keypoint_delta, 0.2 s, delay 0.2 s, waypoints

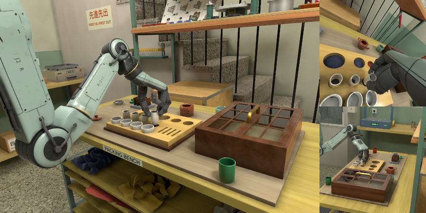R -35 256 777, 0 100 0, 93 0 36, 23, tips 19 34 149, 31 75 150, 8 77 150, -13 51 67. Base. Camera 351, -2 29 96, 100 5 0

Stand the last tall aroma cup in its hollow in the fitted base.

R500519501514500504487500494t501511497i499493498m500496499r499501500 B500500500
